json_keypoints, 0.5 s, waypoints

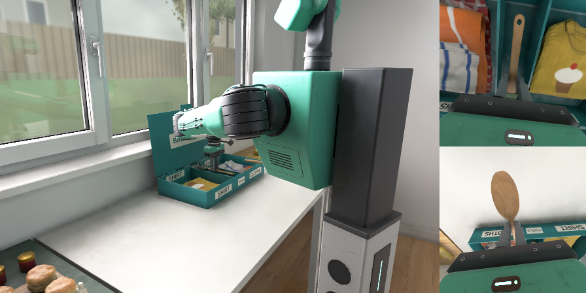R 456 -270 134, 22 10 -97, -43 90 0, 10. L 686 -101 77, 0 0 -100, -28 96 0, 21. Base. Camera -470 733 543, 78 -58 -24, -60 -80 0
{"right": {"points": [429.8, -282.1, 251.0, 462.1, -283.1, 134.5, 449.2, -256.4, 134.4]}, "left": {"points": [686.5, -100.7, 197.0, 680.5, -81.6, 76.9, 691.9, -120.9, 77.1]}, "base": [0.0, 0.0, 0.000]}

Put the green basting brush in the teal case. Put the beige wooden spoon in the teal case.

{"right": {"points": [429.9, -282.2, 251.3, 460.2, -279.0, 134.8, 451.4, -260.6, 134.8]}, "left": {"points": [685.2, -100.6, 156.3, 681.7, -86.0, 36.2, 690.1, -116.5, 36.4]}}
